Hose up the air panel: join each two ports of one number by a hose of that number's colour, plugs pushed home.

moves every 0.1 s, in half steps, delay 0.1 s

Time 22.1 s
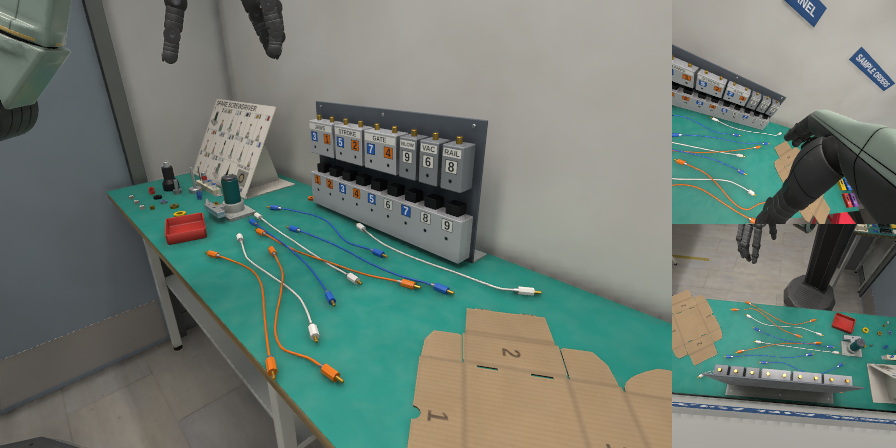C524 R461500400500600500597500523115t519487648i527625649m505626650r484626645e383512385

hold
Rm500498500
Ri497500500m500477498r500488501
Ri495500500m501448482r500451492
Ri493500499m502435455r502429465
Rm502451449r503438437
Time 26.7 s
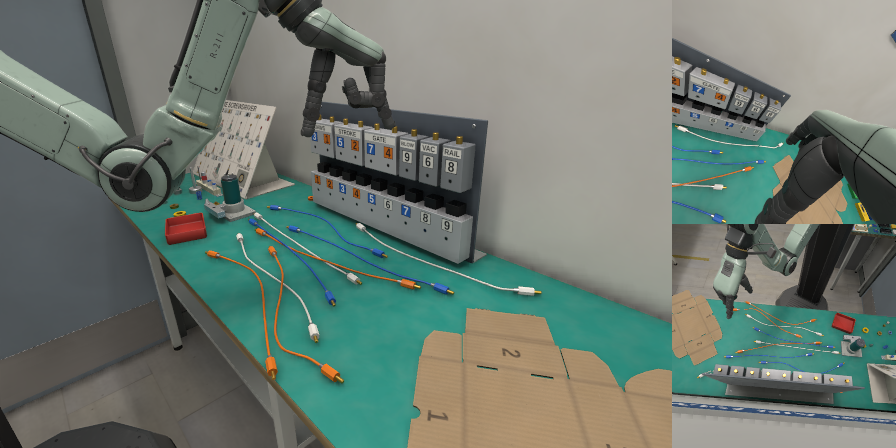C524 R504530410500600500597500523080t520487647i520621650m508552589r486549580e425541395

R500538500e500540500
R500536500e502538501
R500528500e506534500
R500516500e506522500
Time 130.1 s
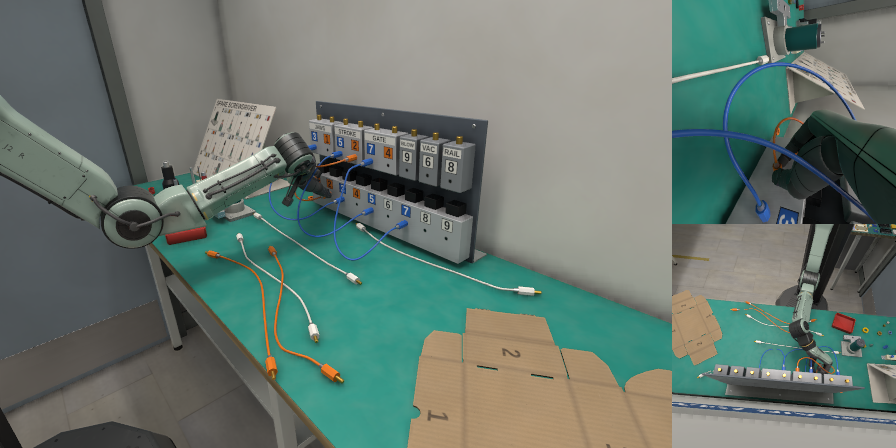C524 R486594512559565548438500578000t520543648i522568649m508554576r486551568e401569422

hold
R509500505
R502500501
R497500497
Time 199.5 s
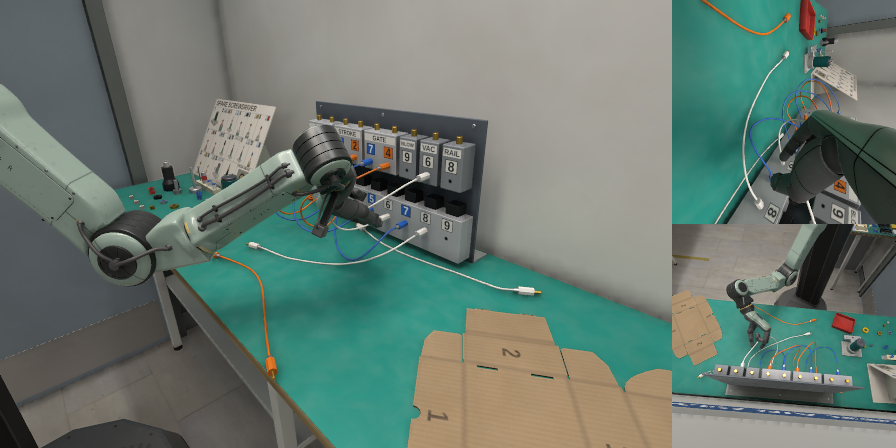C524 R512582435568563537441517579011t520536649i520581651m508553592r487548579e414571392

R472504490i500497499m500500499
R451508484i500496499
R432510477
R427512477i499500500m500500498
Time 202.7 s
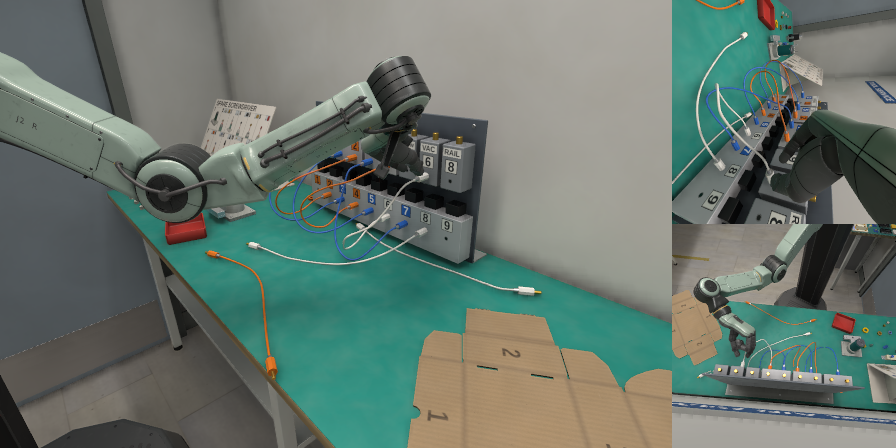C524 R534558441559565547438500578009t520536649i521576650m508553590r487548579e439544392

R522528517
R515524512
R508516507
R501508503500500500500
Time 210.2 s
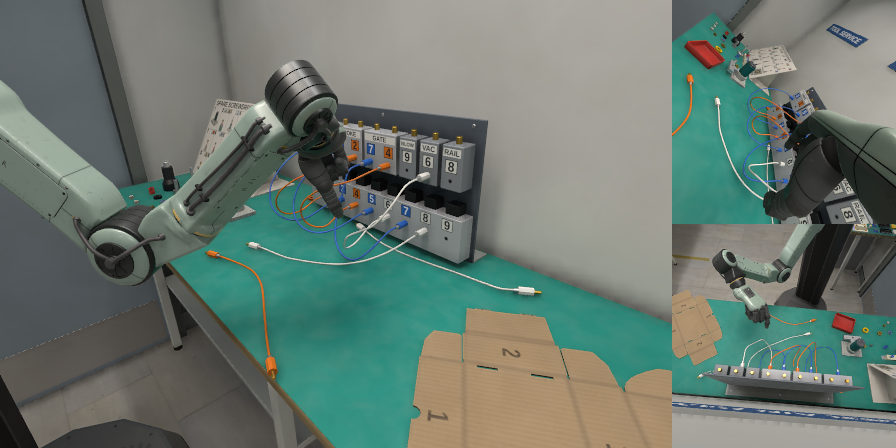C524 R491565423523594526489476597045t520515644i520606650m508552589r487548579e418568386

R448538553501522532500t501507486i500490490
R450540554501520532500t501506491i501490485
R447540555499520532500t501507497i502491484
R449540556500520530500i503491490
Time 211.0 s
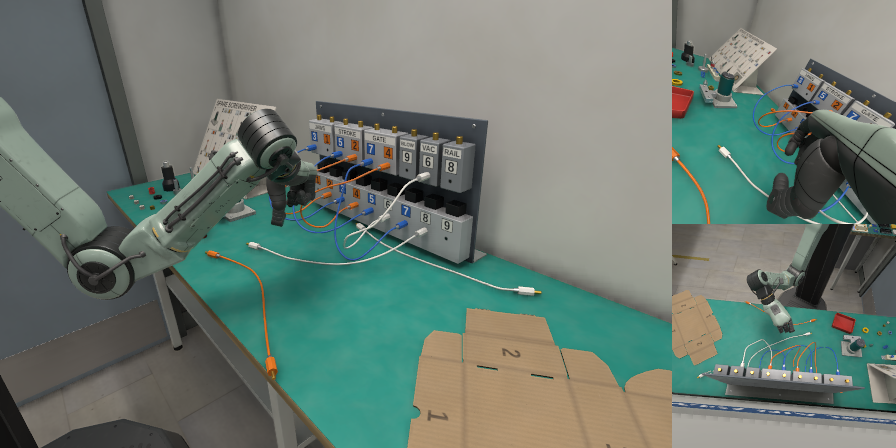C524 R467582447484596524532482593017t522531629i523581630m508552589r487548579e399580397

R448542553500522530500t500501500i500498500
R449544551501522532500
R452548548501522530500t500504500
R457554542500520528500t501505498i501495498m500500498r500500499
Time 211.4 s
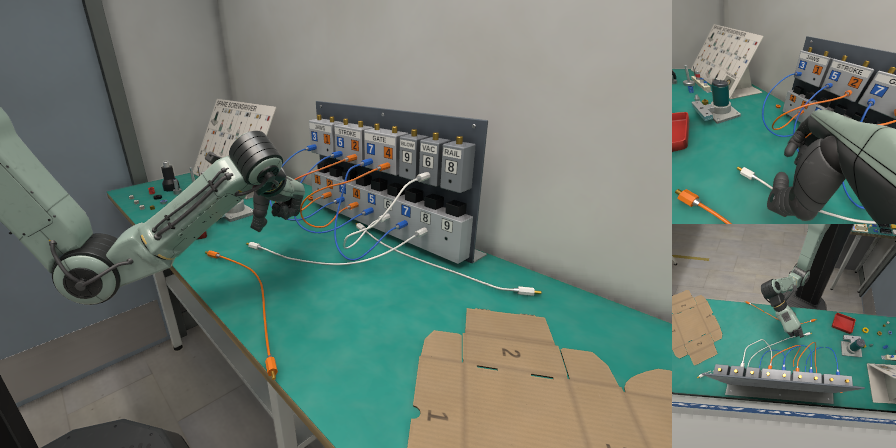C524 R455592458466590528550492586015t522532629i523580630m508552590r487548579e388584399

R465556532499518525500t501511496i502489496m500499496r500500497
R475548521500512517500t500499500i500500501m499500500r500500501
R486538510502506507500t499497502i499504502
R495522502501502503500m500501502
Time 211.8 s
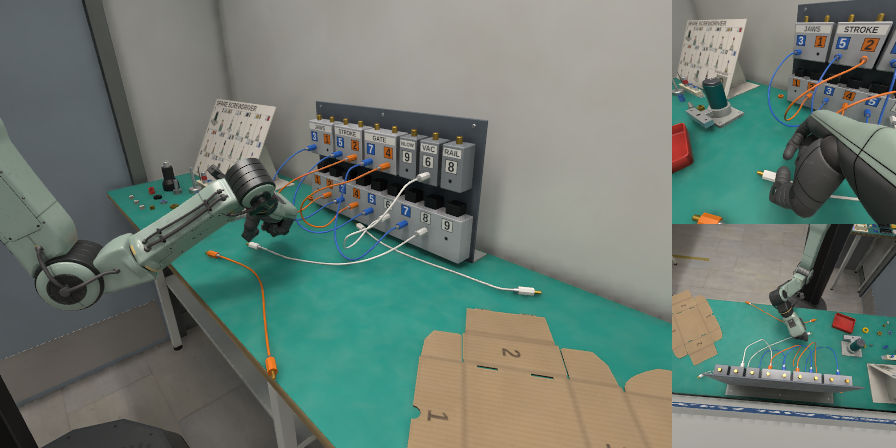C524 R449602464457585531558500581007t523537627i524574629m508552588r487548578e382586399

Rt500498501
hold
hold
hold
R492512504500502500500t500502500i500498500
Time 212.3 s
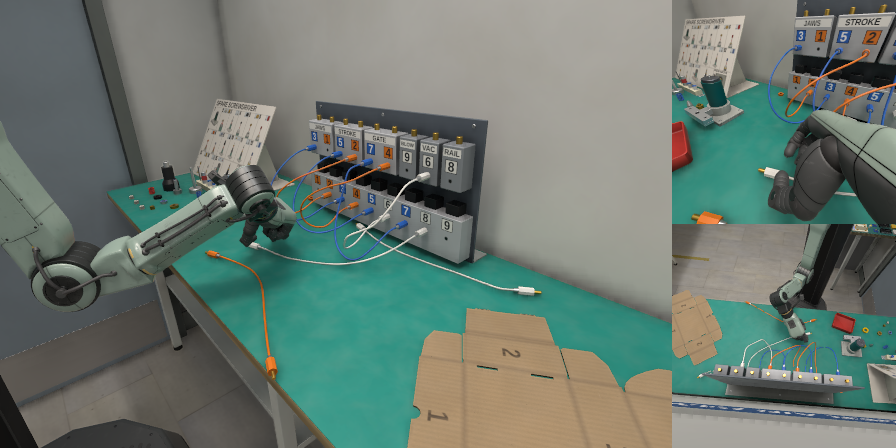C524 R449603464457585531559500581014t522533629i523579630m508553589r487548580e381587399

R486524508500504500500t500505500i501495500
R483532511501504498500
R484534509501504498500i501496500
R492528505t500502500i500498500
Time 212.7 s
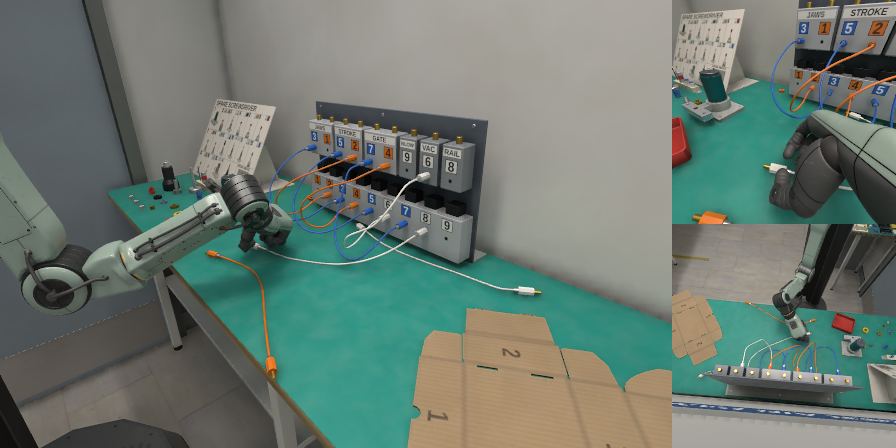C524 R446610466458585533561500579007t522537629i524575630m508553589r487548580e375588398

R497518503
R500510500t500497500
Rt500500499i500496499m500500499r500500498
Rt500503498i501493497m500500496r500500496
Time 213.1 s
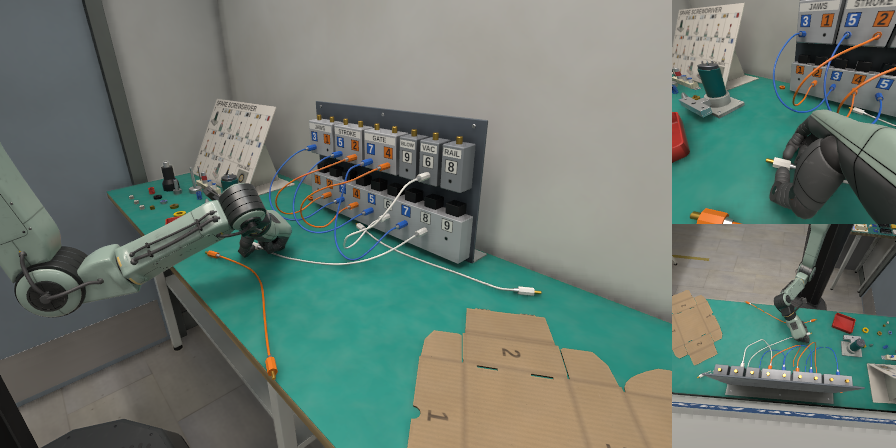C524 R445612466459585533561499579006t523538628i524573630m508553589r487548580e374588398

hold
Rt500506498i501494498m500500496r500500496
R498498499t500507498i501494498m500500496r500500496
R498482499499502502500m500500496
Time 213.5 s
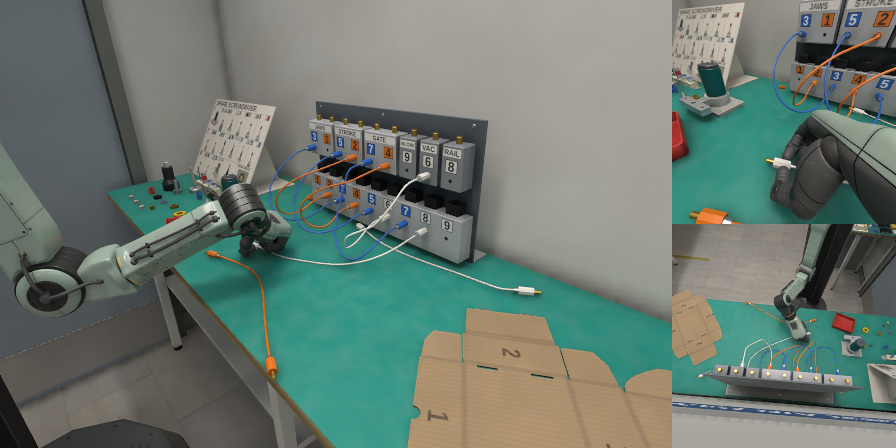C524 R445612466459585533561499579002t523540627i525569629m508553585r487548576e374588398

R501462498499504502500i501495498m500500496r500500497
R510440491499514502500t500503499i500497499m500500496r500501497
R519426477499526502500i500498500r500501497
R532428461499532502500m500501497r500501497
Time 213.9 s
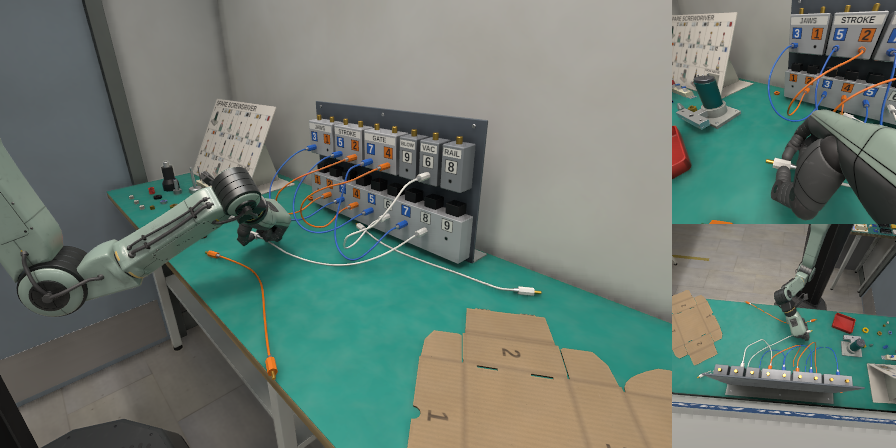C524 R447602464461585536568500574002t522540628i524569630m508553580r487549571e375588398

R541440447499534504500t501504499i501496499m500501497r500501498
R550452440499536504500t501505498i501495497r500501498
R554460435499536504500i501494497r500502498
R555462433499536502500t501506498
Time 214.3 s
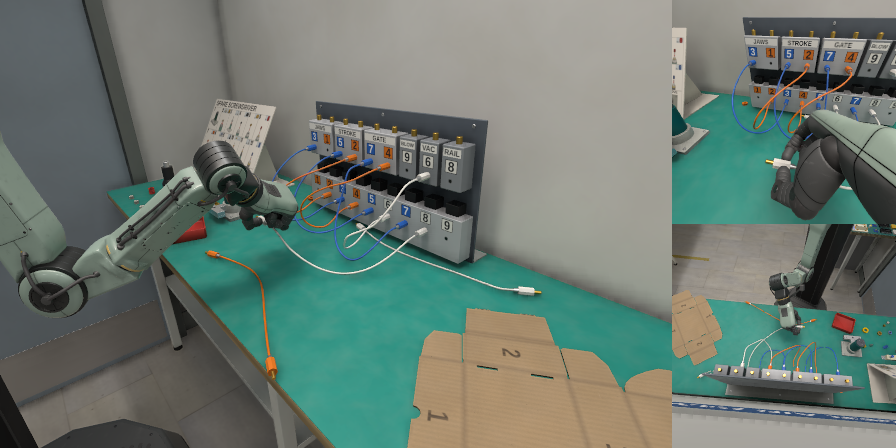C524 R458589451471584546586503550002t522540628i525569630m508554576r486551568e378587396

R555464433497538501500t500507497i501493497
R554466435497536503500
R556466436499536504500t501508497i502492497
R556464436499536504500
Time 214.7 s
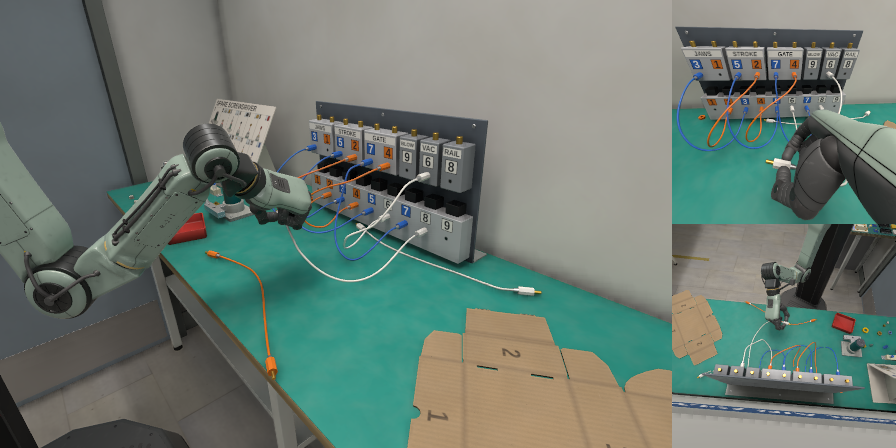C524 R469582438481584551596505527002t522540628i524568630m508554576r486552567e382586394

R556464436497536501500
R554464435497536501500
R554464435497538503500
R555464437497538503500
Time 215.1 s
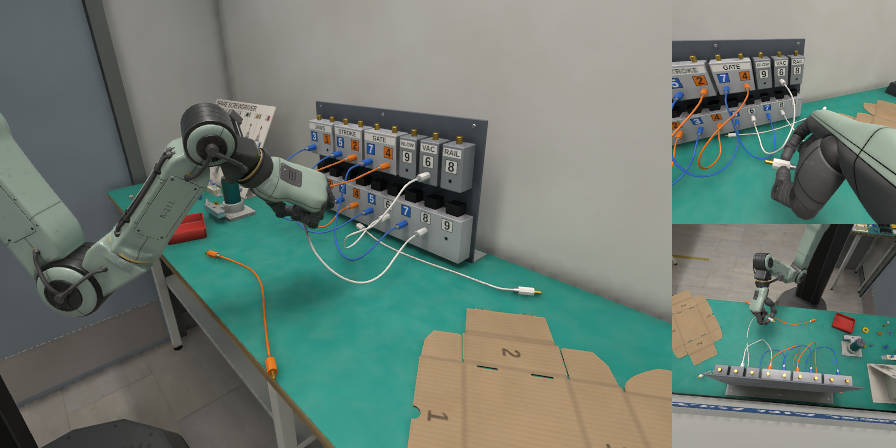C524 R484572422496584554600508496002t522540628i526568631m508554576r486552567e393583391

R557464438497536501500
R561466444499536502500
R568466455499536504500
R577470476497538503500
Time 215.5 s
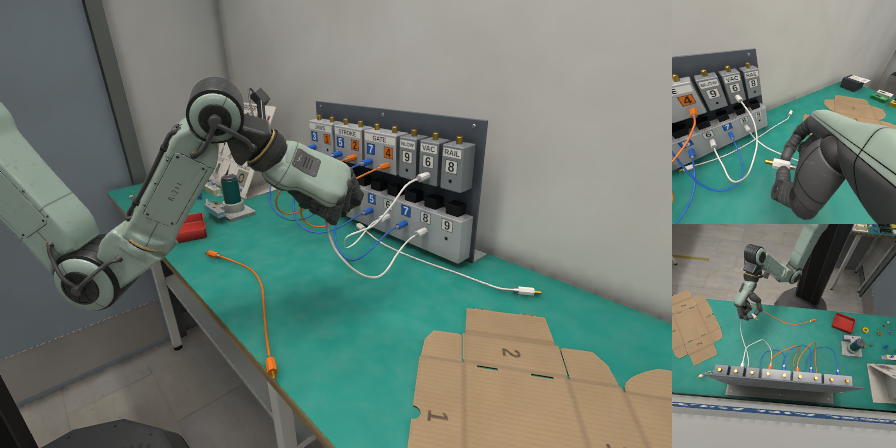C524 R498565410509584553594510469002t522540628i526568631m508554576r486552567e404578389

R584476497497538501500
R583484523497536501500
R582490539497536501500
R580494549497538501500
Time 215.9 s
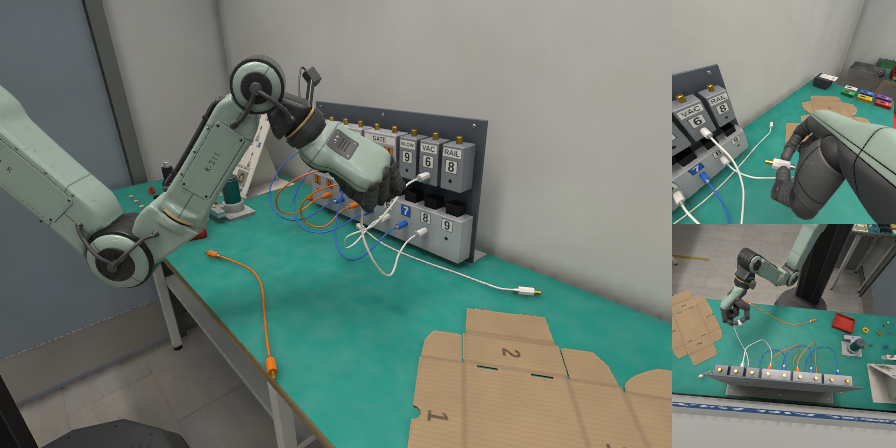C524 R514561411519585549584512447002t522540628i526568631m508554576r486552567e413572393

R578498555497538501500
R576506558497538503500
R575512558497536501500
R569522556497532501500
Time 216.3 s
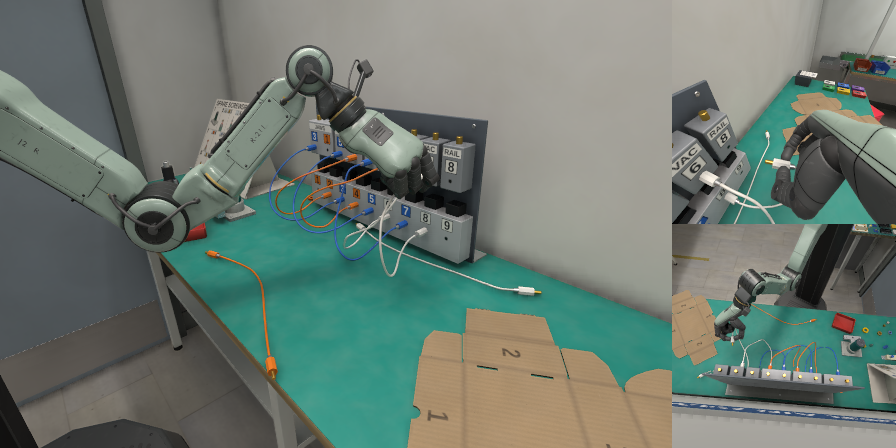C524 R534561423531586540562513423002t522540628i526568631m508554576r486552567e425560407

R560532552497528501500
R545526545498518499500
R530514533
R515506516
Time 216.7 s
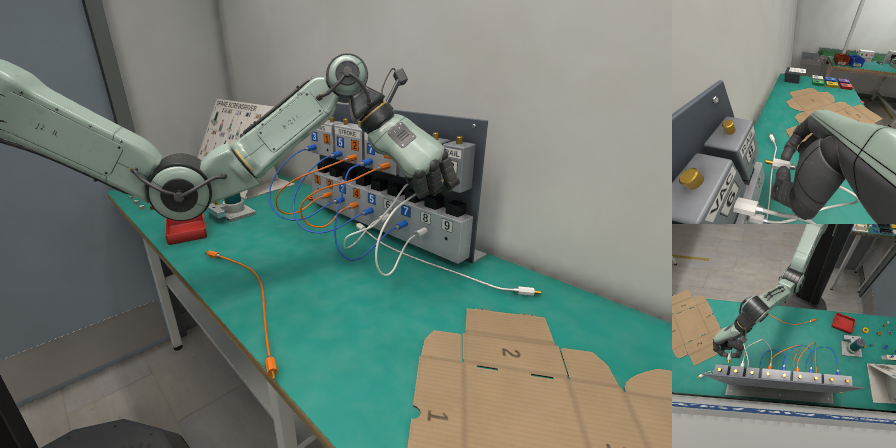C524 R545566432536587534551512415002t522540628i526568631m508554576r486552567e431552415

hold
Rt501507497i500494496
Rt501505499i499496498m500500499
Rt501504499i500497498m500501500
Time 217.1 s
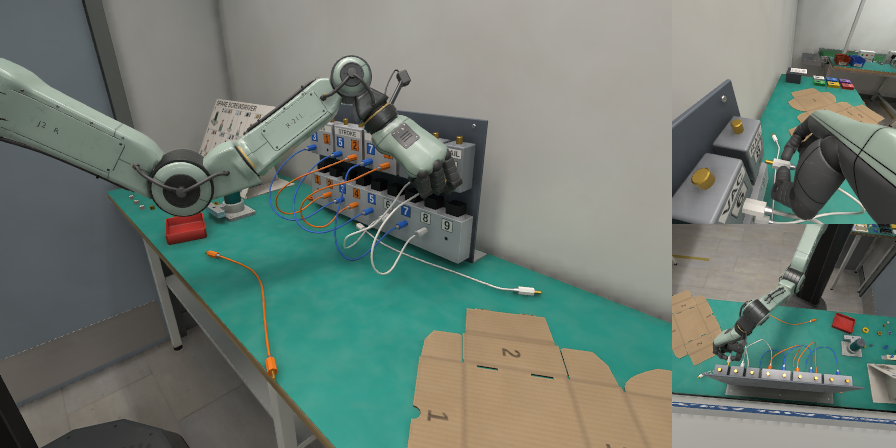C524 R546566432536587534551512415002t522540628i525568630m508554576r486552567e431552415

Rm500500501r500500501
hold
hold
R503500503499500502500
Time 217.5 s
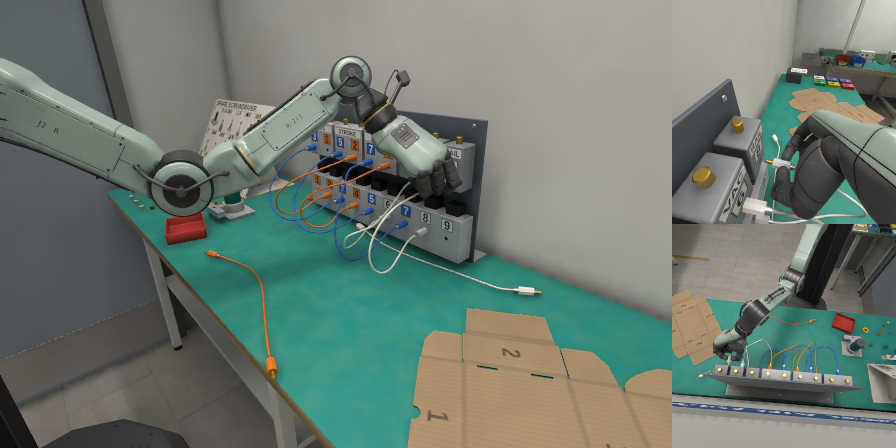C524 R545567432536587534551512415002t523540629i525569631m508554577r486552568e431552415

R506502507497500503500t501506498i501494497
R508500507497498503500t501506497
R507500505t501507497i501493497m500500499r500500499
R507498505
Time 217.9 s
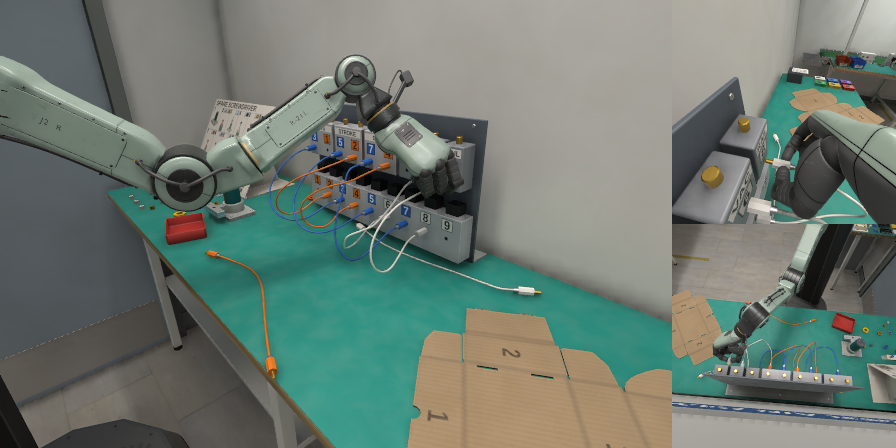C524 R547567434534588533552512415002t523540629i525568630m508554577r486552568e433549416

R505498504
R504500506
R502502505t501507497i501493496
R504500508t501509496i501491495
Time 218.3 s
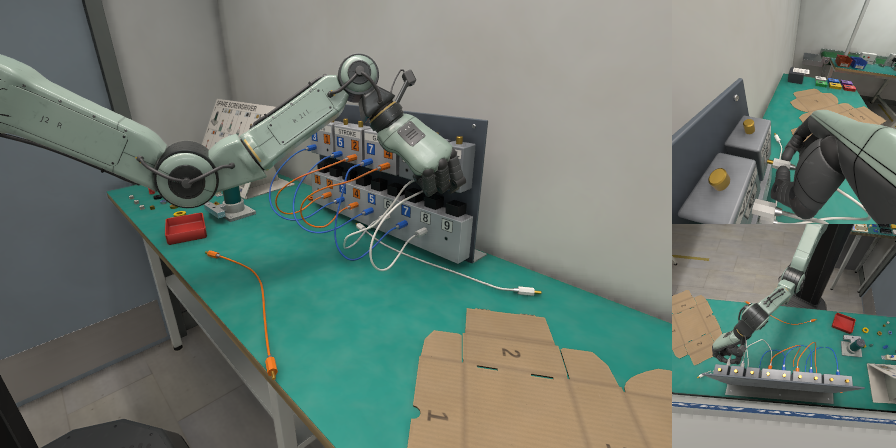C524 R548567434534588533552512415002t523540629i525568631m508554576r486552567e433548417

R507500511t501512495i502489494
R508500512t502514494i503487493
R510500512500500500500t503515493i503485492
R512500513t503517492i503483490
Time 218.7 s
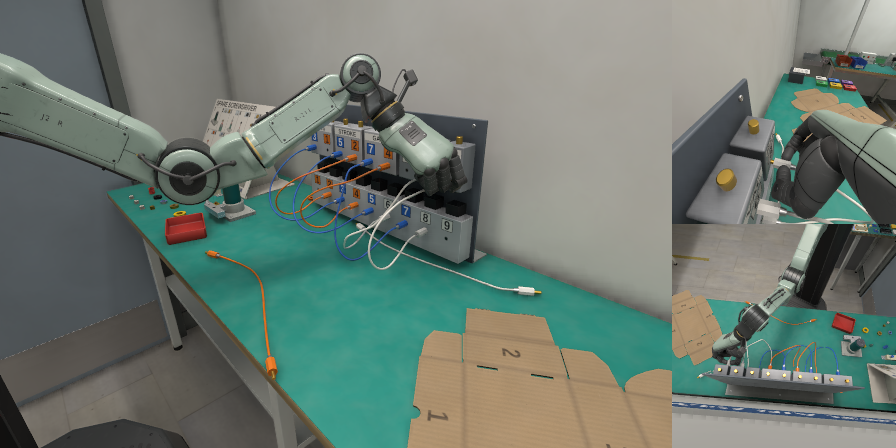C524 R549567435534588533551512415001t522541628i526568630m508554576r486552567e434547417

R513498516t503518491i502481488
R515498518t504519490i502480487
R515500518t506519490
R512502515
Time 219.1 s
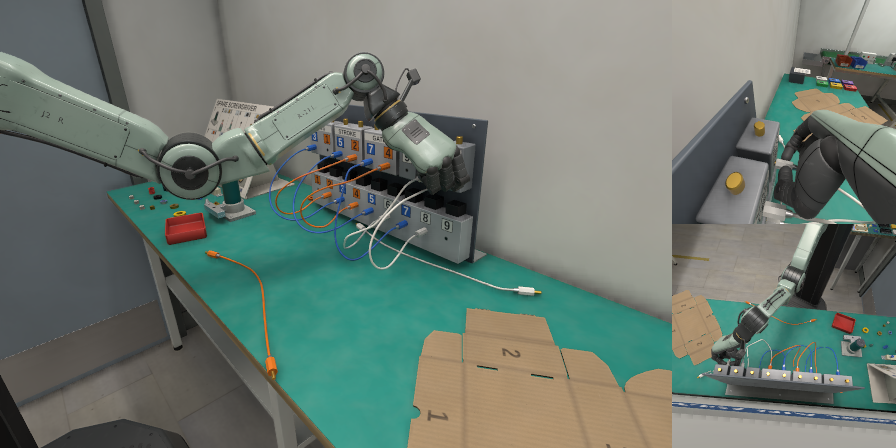C524 R550567437534588533551512415000t519542628i525569631m508554576r486552567e435545418

R510500514t506519490i504480488
hold
hold
hold
R505500508
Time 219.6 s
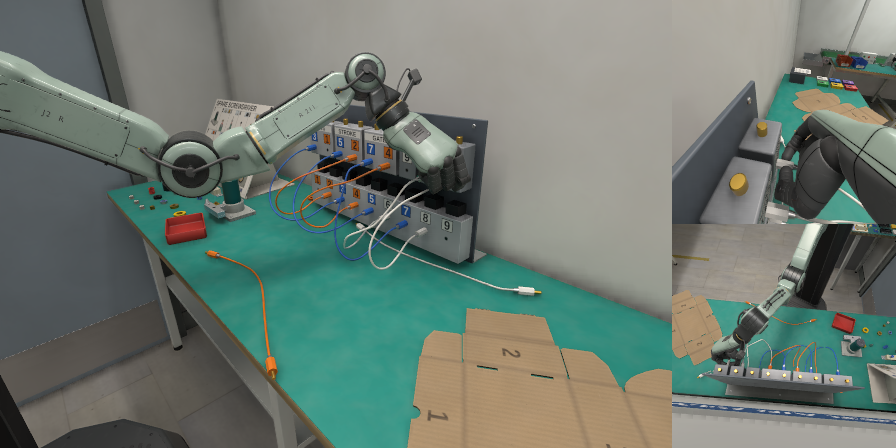C524 R551567437534588533551512415000t519542628i524569631m508554576r486552567e435545418

R501500503
R498500499
R494500498t504514493i503485491
R494498498t501505498i501495498
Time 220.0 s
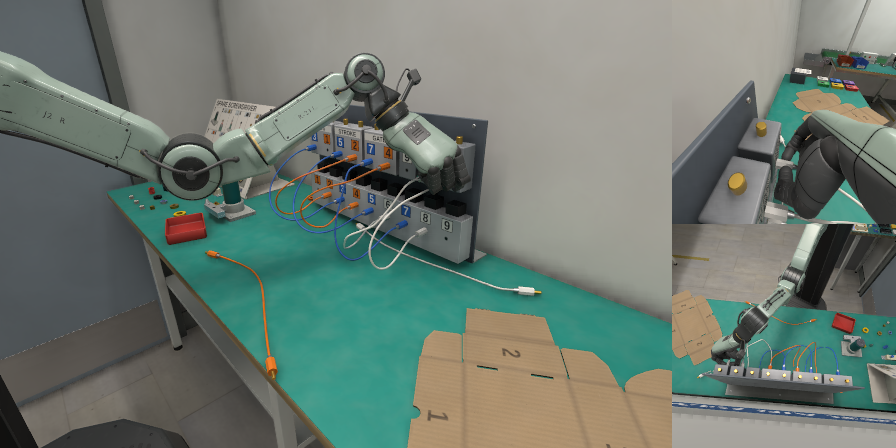C524 R550567437534588533552512415000t520542628i524569631m508554576r486552567e435546418

Rt499500500i500501500
R496500499t499499500
Ri500501500
Rt500499499
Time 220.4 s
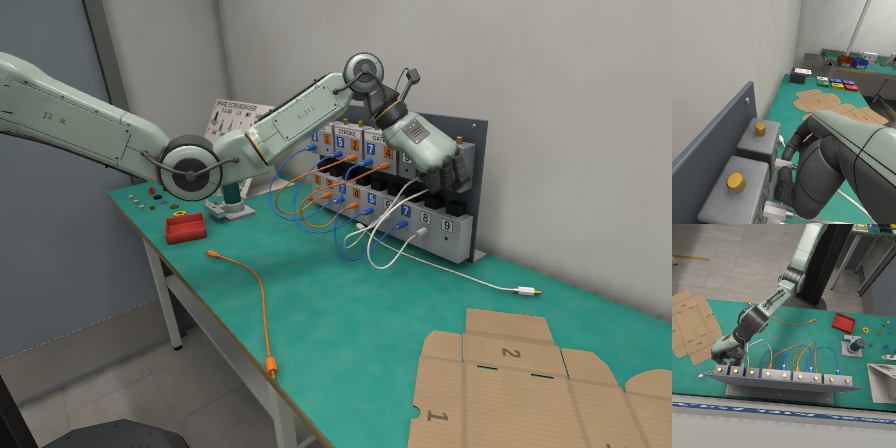C524 R550566436534588533552512415002t519541628i524571632m508554576r486552567e435546418

Rt499497499i499502499
Rt500493500i499507499m500499504r500499503
Rt502493501i499508499m500498508r500499506
Rt503497501i500505500m500498509r500499506
